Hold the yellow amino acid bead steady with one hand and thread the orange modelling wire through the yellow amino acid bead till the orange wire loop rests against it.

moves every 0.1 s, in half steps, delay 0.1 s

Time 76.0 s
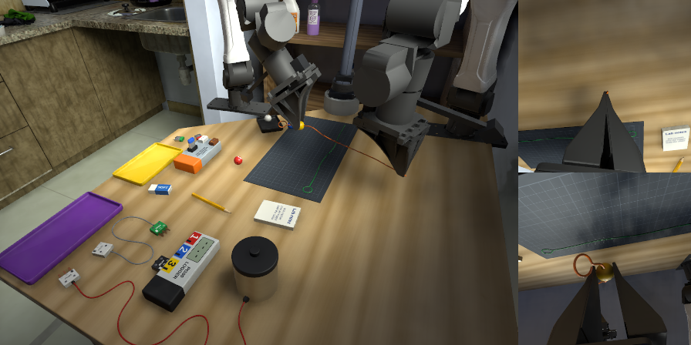C537 R519582403556578471548498588019 L558583360493600502427496432000

R502498500500492500500 L502500498
R500498500502490502500 L505502497
R502500500502488502500 L505502495
R502500500502488502500 L505500493
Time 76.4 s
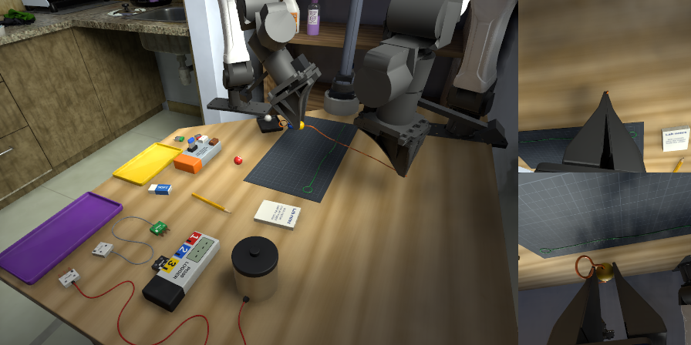C537 R519582404556578474544498590019 L559583360493600503427497432000

R502500500502488502500 L503498495
L501498496
hold
hold
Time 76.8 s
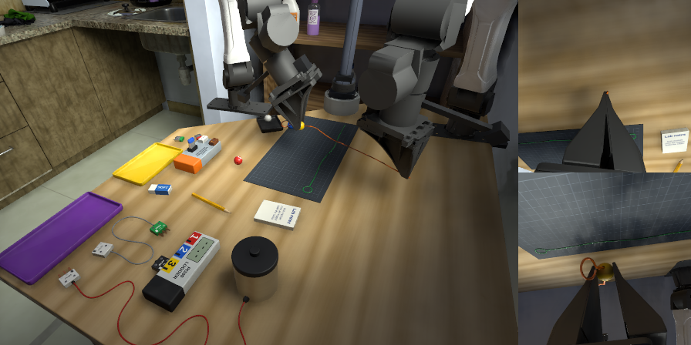C537 R519582404556580478538499592019 L560583359493600503427497432000

L498498500
hold
hold
hold
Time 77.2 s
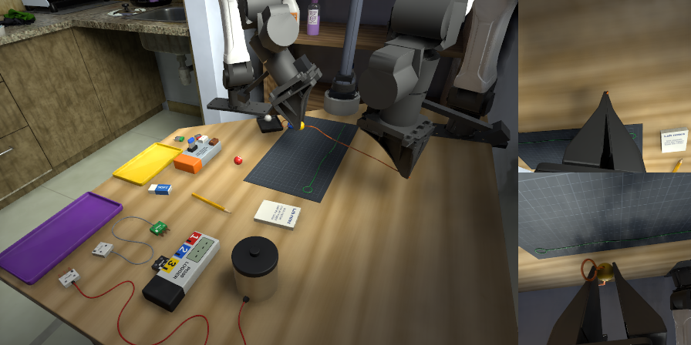C537 R519582404556580478538499592019 L559583359493600503427497432000

hold
hold
hold
hold
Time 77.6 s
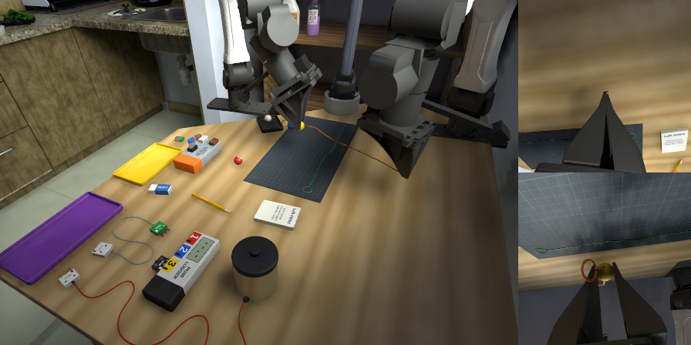C537 R519582404556580478538499592019 L559583359493600503427497432000

hold
hold
hold
hold
